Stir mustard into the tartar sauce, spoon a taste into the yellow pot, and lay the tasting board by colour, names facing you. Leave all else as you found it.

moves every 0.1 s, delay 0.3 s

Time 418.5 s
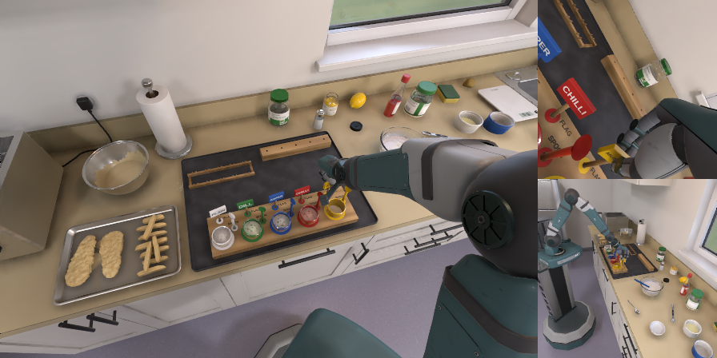C555 R548659361525596511462500592002t515537624i524552626m506557625e552542272 E540555

R501500500500501501500t502511497i498493498m500496499
R501500500499503503500t502509497i498494498m500497499
R501500500498506505500t501507498i498494498m500498499
R501500500498508506500t501506498i498495498
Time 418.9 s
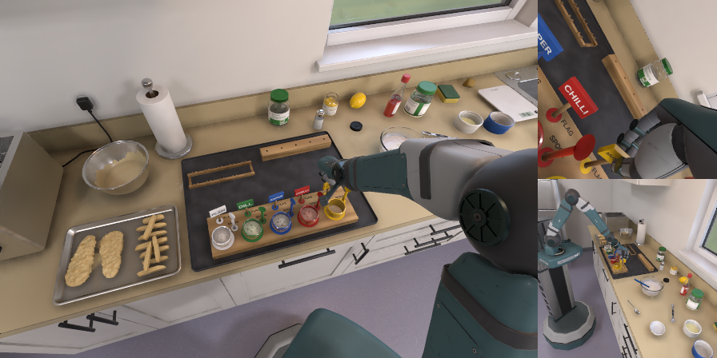C555 R548660361525596511462500592002t515537624i524552626m506557625e552542272 E540555

R501501500498509507500i499495498
R502501501498509507500t501506498
R502501501498509507500i499496498m500499500
R501500500499509507500t501505499i499496499
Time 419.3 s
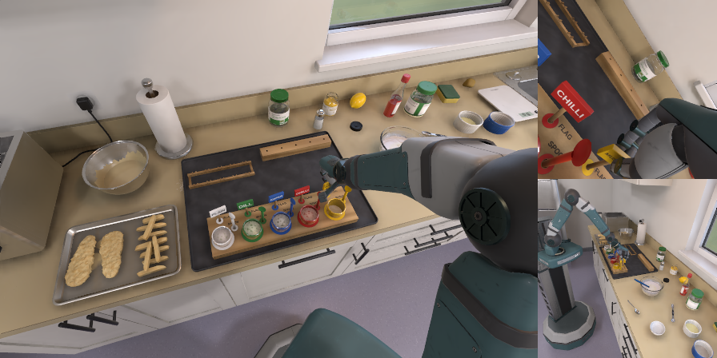C555 R548660361519598506470500595003t515536624i524553626m506557625e552542272 E540555

R501500500499509506500
R501500500499508505500
hold
R500500500500502501500
